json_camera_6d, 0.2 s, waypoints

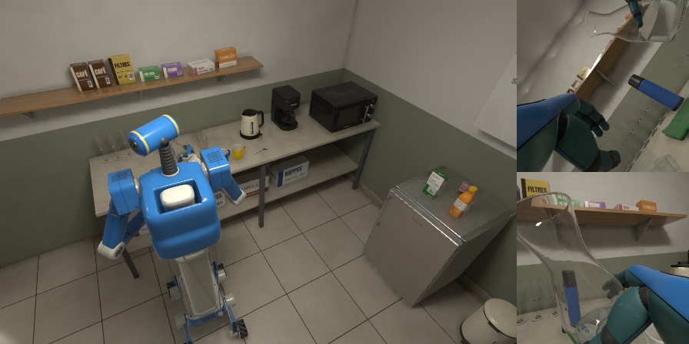R -514 -122 1950, -74 15 66, 21 -87 44, 95, tips 14 -9 123, 21 104 125, 3 97 127. L -730 92 1883, -49 -11 87, 7 99 16, 35, tips 15 -22 124, 21 -71 125, 4 -72 126. Base. Camera 1433, 1 -75 -66
{"right": {"position": [-0.514, -0.122, 1.950], "rotation": [-0.641, -0.463, -0.612, 0.210, -0.873, 0.441], "gripper": 0.095, "thumb": [0.014, -0.009, 0.123], "index": [0.021, 0.104, 0.125], "middle": [0.003, 0.097, 0.127]}, "left": {"position": [-0.730, 0.092, 1.883], "rotation": [0.870, -0.134, 0.475, 0.065, 0.985, 0.159], "gripper": 0.035, "thumb": [0.015, -0.022, 0.124], "index": [0.021, -0.071, 0.125], "middle": [0.004, -0.072, 0.126]}, "base": [0.000, 0.000, 0.000]}

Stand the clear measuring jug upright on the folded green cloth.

{"right": {"position": [-0.513, -0.123, 1.946], "rotation": [-0.642, -0.461, -0.613, 0.209, -0.874, 0.438], "gripper": 0.080, "thumb": [0.015, 0.011, 0.125], "index": [0.020, 0.083, 0.129], "middle": [0.004, 0.079, 0.126]}, "left": {"position": [-0.745, 0.086, 1.893], "rotation": [0.870, -0.134, 0.475, 0.065, 0.985, 0.158], "gripper": 0.035, "thumb": [0.015, -0.021, 0.124], "index": [0.021, -0.072, 0.125], "middle": [0.004, -0.072, 0.126]}, "base": [0.000, 0.000, 0.000]}
